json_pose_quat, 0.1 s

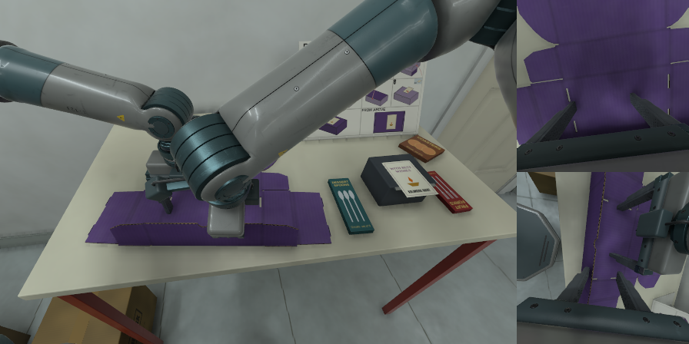R 401 105 83, 39 6 -92, 91 15 40, 65. L 444 221 15, 0 0 -100, 17 -99 0, 128. Base. Head 10 45. Camera 132 15 477, 70 12 -70, 17 -99 0
{"right": {"position": [0.401, 0.105, 0.083], "rotation": [0.131, 0.633, 0.748, 0.153], "gripper": 0.065}, "left": {"position": [0.444, 0.221, 0.015], "rotation": [0.000, -0.996, -0.086, -0.002], "gripper": 0.128}, "base": [0.000, 0.000, 0.000], "head": [0.171, 0.779]}

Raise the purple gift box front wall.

{"right": {"position": [0.434, 0.110, 0.070], "rotation": [0.135, 0.632, 0.746, 0.159], "gripper": 0.064}, "left": {"position": [0.443, 0.220, 0.005], "rotation": [-0.002, -0.997, -0.082, 0.001]}, "head": [0.173, 0.780]}
